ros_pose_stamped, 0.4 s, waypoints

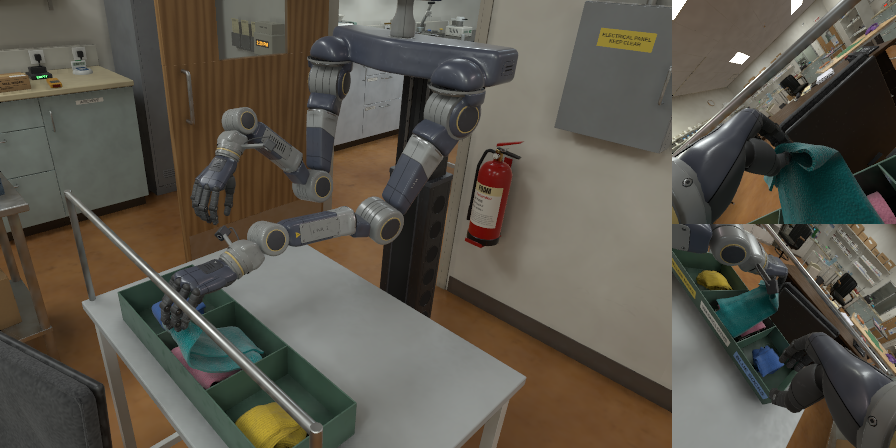R 517 -121 243, 8 3 -100, 91 41 9, 43, tips 15 18 124, 21 76 125, 4 76 125, -12 76 121, -27 78 109. L 764 109 190, 56 -1 -83, -83 0 -56, 2, tips 11 -40 123, 20 -56 126, 4 -58 126, -13 -51 122, -27 -52 110. Base. Camera 1071 847 794, -62 -63 -46, -73 69 4
right_pose: {position: {x: 0.5170, y: -0.1207, z: 0.2428}, orientation: {x: 0.540, y: 0.841, z: 0.035, w: 0.025}}
right_gripper: {position: 0.0430}
right_thumb: {thumb_x: 0.0148, thumb_y: 0.0179, thumb_z: 0.1242}
right_index: {index_x: 0.0213, index_y: 0.0760, index_z: 0.1254}
right_middle: {middle_x: 0.0040, middle_y: 0.0758, middle_z: 0.1253}
right_ring: {ring_x: -0.0124, ring_y: 0.0761, ring_z: 0.1215}
right_little: {little_x: -0.0273, little_y: 0.0781, little_z: 0.1092}
left_pose: {position: {x: 0.7638, y: 0.1091, z: 0.1899}, orientation: {x: -0.674, y: 0.678, z: -0.209, w: 0.206}}
left_gripper: {position: 0.0019}
left_thumb: {thumb_x: 0.0109, thumb_y: -0.0404, thumb_z: 0.1232}
left_index: {index_x: 0.0205, index_y: -0.0565, index_z: 0.1259}
left_middle: {middle_x: 0.0039, middle_y: -0.0581, middle_z: 0.1261}
left_ring: {ring_x: -0.0132, ring_y: -0.0514, ring_z: 0.1215}
left_little: {little_x: -0.0275, little_y: -0.0523, little_z: 0.1095}
base: {forward: 0.0000, left: 0.0000, turn_left: 0.000}

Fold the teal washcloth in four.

right_pose: {position: {x: 0.5168, y: -0.1204, z: 0.2430}, orientation: {x: 0.540, y: 0.840, z: 0.038, w: 0.024}}
right_gripper: {position: 0.0431}
right_thumb: {thumb_x: 0.0149, thumb_y: 0.0177, thumb_z: 0.1242}
right_index: {index_x: 0.0212, index_y: 0.0760, index_z: 0.1254}
right_middle: {middle_x: 0.0041, middle_y: 0.0759, middle_z: 0.1252}
right_ring: {ring_x: -0.0124, ring_y: 0.0762, ring_z: 0.1214}
right_little: {little_x: -0.0274, little_y: 0.0782, little_z: 0.1092}
left_pose: {position: {x: 0.7681, y: 0.1078, z: 0.1899}, orientation: {x: -0.674, y: 0.677, z: -0.210, w: 0.208}}
left_gripper: {position: 0.0000}
left_thumb: {thumb_x: 0.0176, thumb_y: -0.0601, thumb_z: 0.1153}
left_index: {index_x: 0.0200, index_y: -0.0436, index_z: 0.1207}
left_middle: {middle_x: 0.0043, middle_y: -0.0512, middle_z: 0.1229}
left_ring: {ring_x: -0.0129, ring_y: -0.0501, ring_z: 0.1220}
left_little: {little_x: -0.0275, little_y: -0.0523, little_z: 0.1090}
base: {forward: 0.0000, left: 0.0005, turn_left: 0.000}
